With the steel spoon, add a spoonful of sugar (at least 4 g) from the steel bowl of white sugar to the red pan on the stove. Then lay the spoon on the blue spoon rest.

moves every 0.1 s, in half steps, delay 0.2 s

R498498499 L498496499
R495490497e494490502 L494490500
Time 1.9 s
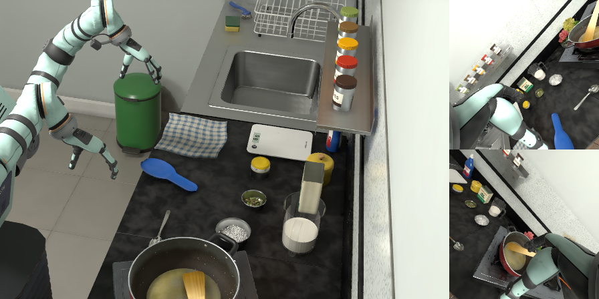C538 R437740531500600500599500483081t513490603i518589604m503590605e387712467 L453743634500600500401500517080t513510603i518411604m503410605e388748673

R491472498499500498500e479470506 L491474498499500498500e485472500
R489456499e473452508 L489456499e474446497
R489448499e476446509 L489446499e465426493
R495448497e480448510 L493446498e459416489
R501456498e488454508 L499454498e458416485
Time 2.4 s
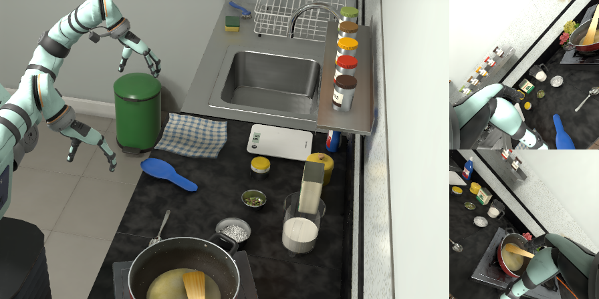C538 R436732532501600499599499483081t513490603i518589604m503590605e381702468 L451734634500600500401500517080t513510603i518411604m503410605e382736672

R505468496e493460506 L505468496e463424486
R507486496e498470501 L508486498500500500500e472444489
R505498496501500502500e502488499 L506498498e486472494
hold
R498498499
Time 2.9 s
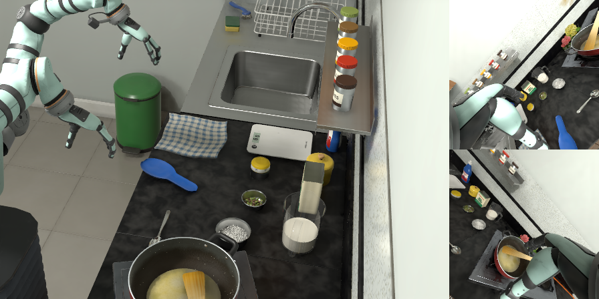C538 R437725531500600500599500483081t513490603i518589604m503590605e379693469 L452727634500600500401500517080t513510603i518411604m503410605e373719669

hold
hold
L495500497500502500500
L505522496498506501500
L521556494494514502500
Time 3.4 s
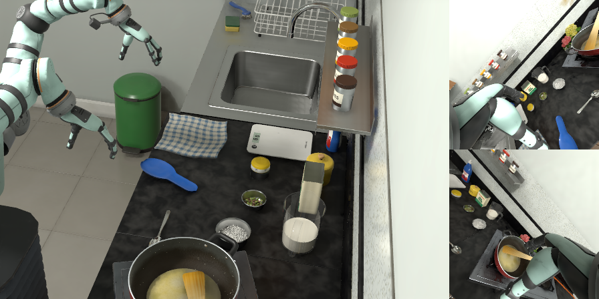C538 R437725531500600500599500483081t513490603i518589604m503590605e379693469 L453728634500600500402500518080t513510603i518411604m503410605e373720669

L534588482488526501500
L538608464485534500500
L534612443484538496500e562610528
L521598428482538495500e563614518
L510574426484532494500e553594504
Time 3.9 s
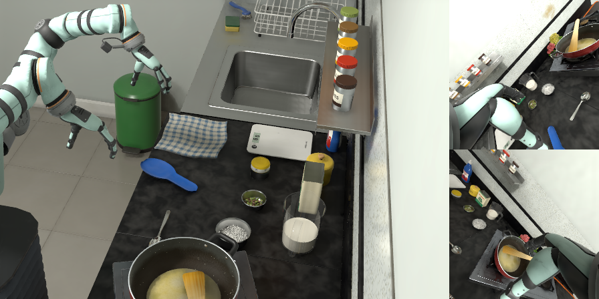C538 R437725531500600500599500483081t513490603i518589604m503590605e379693470 L462753626499599489409503542080t513510603i518411604m503410605e386741678

L503546445490522494500e533562499
R495496497 L498518471495510497500e518530497
L495502491
hold
L496496501499500498500
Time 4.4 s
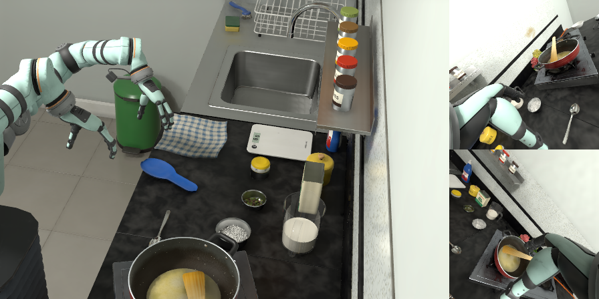C538 R437725531500600500599500483081t513490603i518589604m503590605e379693469 L464765614499598481418510556080t513510603i518411604m503410605e394755678

L498496499
Lm500501500
Li498500500m500516499
Li497500500m500537488
Li496500500m501548468
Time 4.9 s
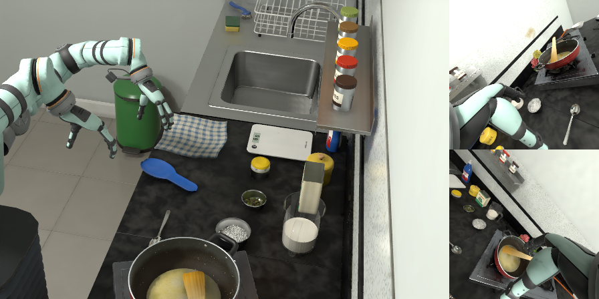C538 R437725531500600500599500483081t513490603i518589604m503590605e379693470 L464765614500598481418511556080t513510603i517411604m503414605e394755678

Li497500500m502537463
Li498500500m501517472
hold
Lm500502494
Li500501500m500501495
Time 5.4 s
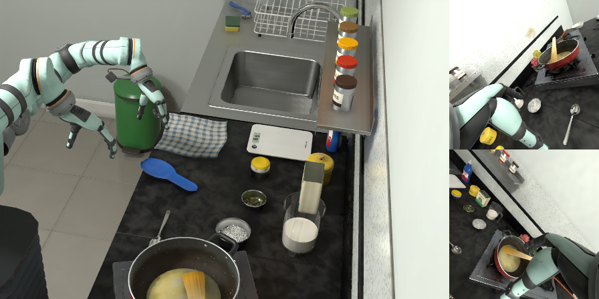C538 R437725531500600500599500483081t513490603i518589604m503590605e379693470 L464765614500598481418511556061t513511603i513411604m505463567e394755678

R498498486502504499500 L501508489500494500500t500494501i500506501
R500498469502508499500 L508526475500484500500t500491499i499510497
R499498452500512500500 L514546461500474500500t500489496i500515490
R498496442500516500500 L518566451502468499500t500487489i500513487
R501496435500518500500 L519584451502468499500t500488488i500510490e537542485
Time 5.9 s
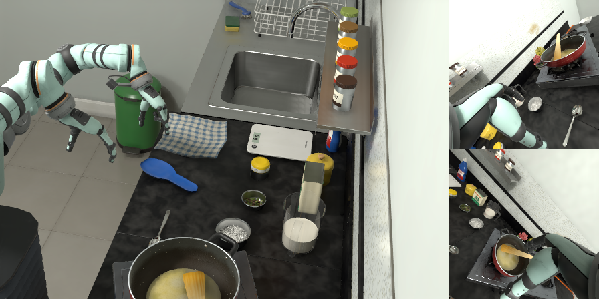C538 R437726526500600500597500478081t513490603i518589604m503590605e377694466 L466772610501598481412510547045t513502603i513423602m505464562e395756677

R501498431500520500500e492514465 L518596453500470500500t500488490i500510495e540562480
R502498427498522501500e495518462 L514604461499476498500t501489495i501510499e534572480
R503498422498522501500 L510608468499482498500t501491498i501505500
R501498421498522501500 L506606477499486498500t501495500i501505500
R498496419498524501500 L501600483500490500500t500498500
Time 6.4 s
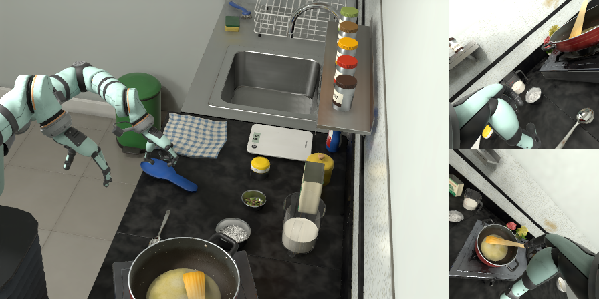C538 R439726506500600501591501459081t513490603i518589604m503590605e373697456 L471799599506598482403510523020t514484591i514439592m505464562e404772672

R500496419500524500500 L501596487500494500500
R502498418500524500500 L500592492501496498500t500499500
R503498422498522501500 L498584494t500500499i500501500
R502498427498522499500 L499578496500498500500t500496498i500506498m500500499
R501498431498520499500 L499568498500498500500t500498500i500501500m501500500
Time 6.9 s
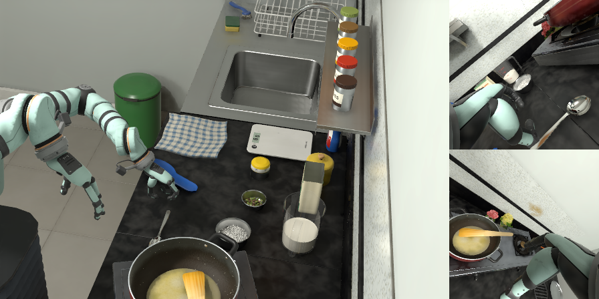C538 R440726484499600501580501440081t513490603i518589604m503590605e368700448 L472826596507598483402510518016t514481591i514442592m505464562e403789668

R499498438498518501500 L498558499t500496500i500503499
R499496444500516500500 L498544499t500500501i499497501
R499496452500514500500 L498532501i500498500
R499498467500510500500 L498518501t500501500
Li500499500
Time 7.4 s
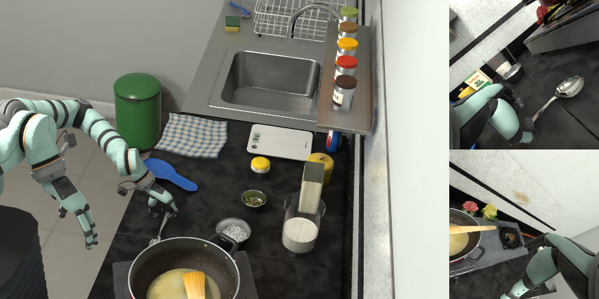C538 R440726467500600501569501427081t513490603i518589604m503590605e365703443 L472841595507598483402510517013t514479591i514443591m506464562e400798666

hold
hold
hold
hold
R496496499 L496494499
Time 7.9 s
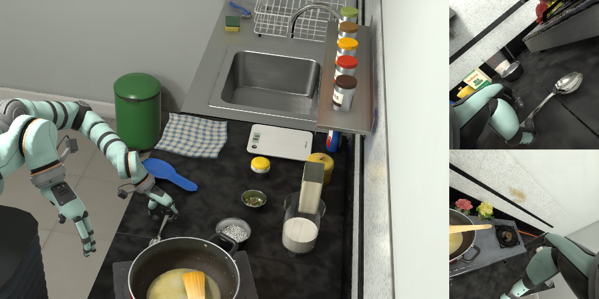C538 R441726466500600501567501426081t513490603i518589604m503590605e365704443 L472842595507598483402510517013t514479590i514442591m506464562e400799665

R496494499
hold
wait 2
L499498498
L503502497
L503504495
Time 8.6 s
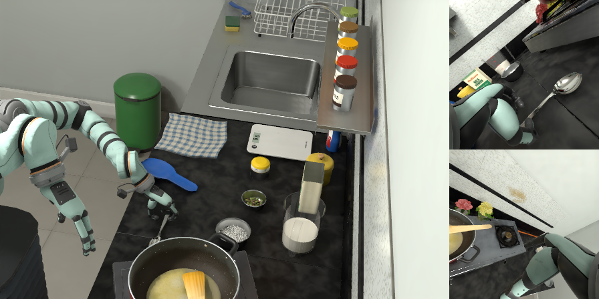C538 R440725466500600501567501426081t513490603i518589604m503590605e365703443 L472842595507598483402510517013t514479590i514442591m506464562e400799665

L503506495
L501508498
L498508501
L498508501
L498506501
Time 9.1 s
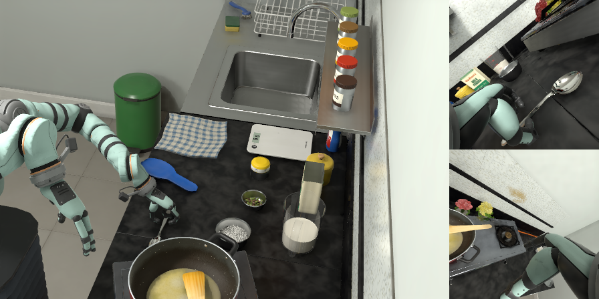C538 R440725466500600501567501426081t513490603i518589604m503590605e365703443 L473845594507598483402510517013t514479590i514442591m506464562e400801664

L498504501
L498504499
L498506499
L498506501
L498504501
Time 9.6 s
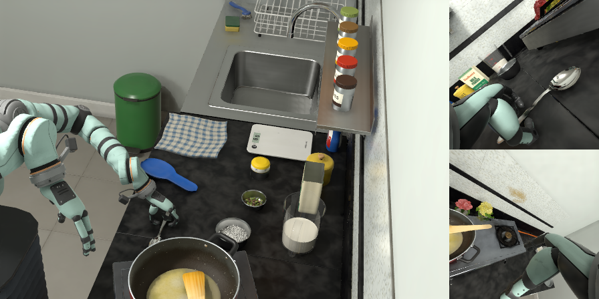C538 R440725466500600501567501426081t513490603i518589604m503590605e365703443 L473847594507598483402510517013t514479590i514442591m506464562e400802664

L498498501
L500496500
hold
Lt500500501
hold
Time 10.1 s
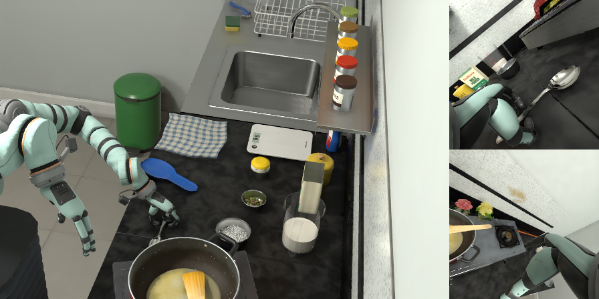C538 R441725466499600501567501426081t513490603i518589604m503590605e365703443 L473847594507598483402510517013t514479590i514442591m506464562e400802664

hold
L498498501
L498496501499500498500t501495500i501505500
L498494501i500505500
Li500505500
Li500505500
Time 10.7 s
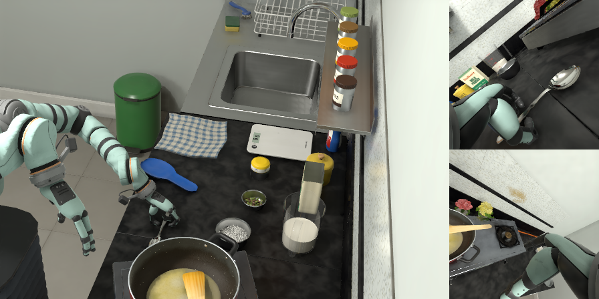C538 R440725466500600501567501426081t513490603i518589604m503590605e365703443 L473847594508598483402511517010t514477591i515444592m506464562e399802664

Li501505500
Lt500499500i501505500
Lt500498500i501505500
Lt500497500i501505500
Lt499496500i500505500
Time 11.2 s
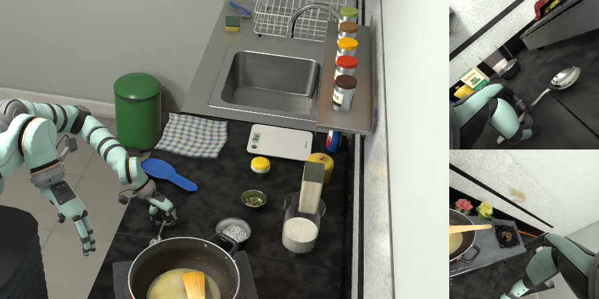C538 R440725466500600501567501426081t513490603i518589604m503590605e365703443 L473847594508598483402511517003t515473591i516452592m506464562e399802664

Lt500499499i500502499
Lt501495497i501504497m500500498
Lt501492495i501507494m500500497
Lt501491495i501507495
Lt501490496i502508496m500500497
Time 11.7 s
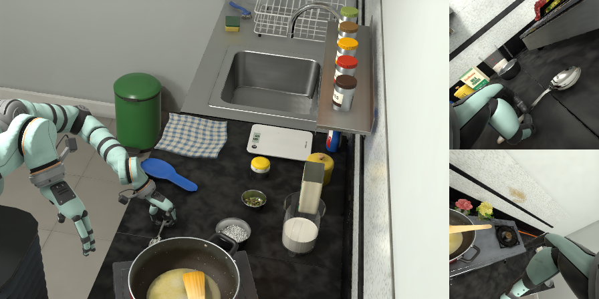C538 R440725466500600501567501426081t513490603i518589604m503590605e365703443 L473846594508598483402511517000t515472590i516455591m506464561e399802664

Lt501491497
Lt500495499i501505499m500500497
Lt499498499i497504498m499502501
Li497503498m499500503
Lt500498499m499500504
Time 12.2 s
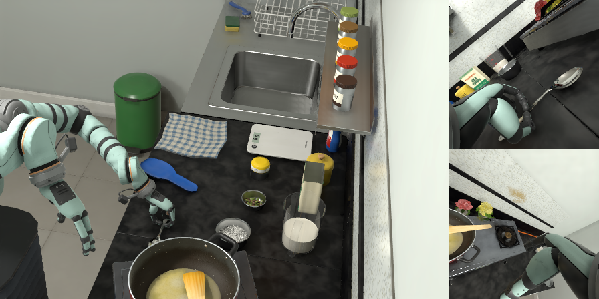C538 R440725466500600501567501426081t513490603i518589604m503590605e365703443 L473846594508598482402511517000t516470590i519455592m506464557e399802664

Li501503499m500500504
hold
Lm500501502
Lm500501502
hold
hold
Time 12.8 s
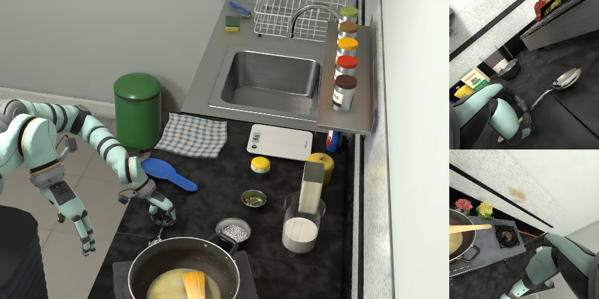C538 R440725466500600501567501426081t513490603i518589604m503590605e365703443 L473846594508598483402511517000t515471589i517455592m505466564e399802664

hold
L498498501m500503505
L498496501
Lm500502505
Lm500502506
Lm500502506
Lm500501506
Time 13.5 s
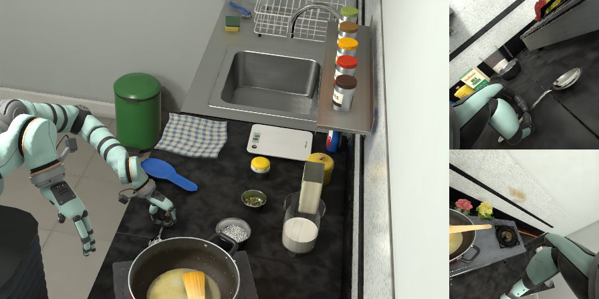C538 R440725466500600501567501426081t513490603i518589604m503590605e365703443 L473846594508598483402511517000t515470589i517455592m505469570e399802664

Lm500501506
Lm500500506
Lm500500506
hold
hold
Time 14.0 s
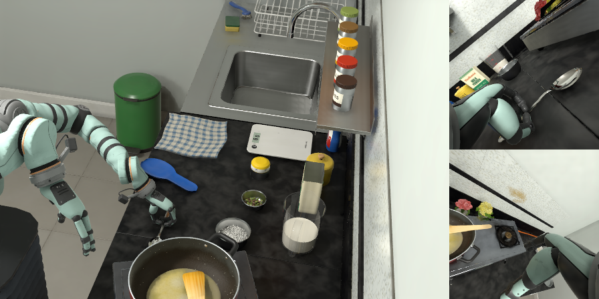C538 R440725466500600501567501426081t513490603i518589604m503590605e365703443 L473846594508598483402511517000t515470589i517455592m505471581e399802664

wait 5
L498494501
L500488500
L500482500
L500476500
L500470500500498500500
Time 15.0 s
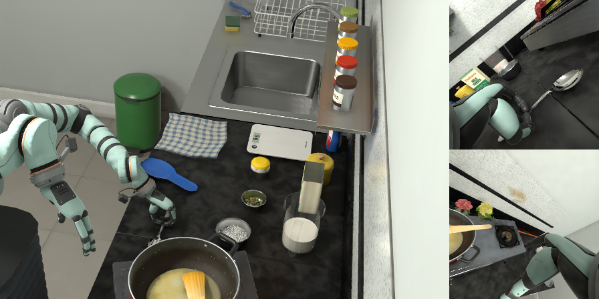C538 R440725466500600501567501426081t513490603i518589604m503590605e365703443 L473845595508598483402511517000t515470589i517455592m505471581e400801664

L500464500i499503499
L502456499502498499500m499500502
L504446501502498499500m499500503
L507438504502496499500
L511434503503494497500
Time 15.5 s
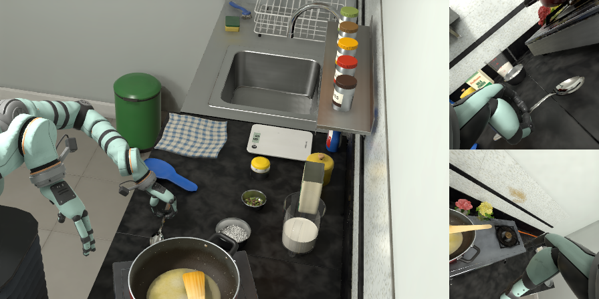C538 R440725466500600501567501426081t513490603i518589604m503590605e365703443 L474835595508598484402511516000t515470590i516455593m505471582e403796665

L518428505506490498500
L527422509508486498500
L543424511513478496500
L558428515518472497500
L574444519524464497500
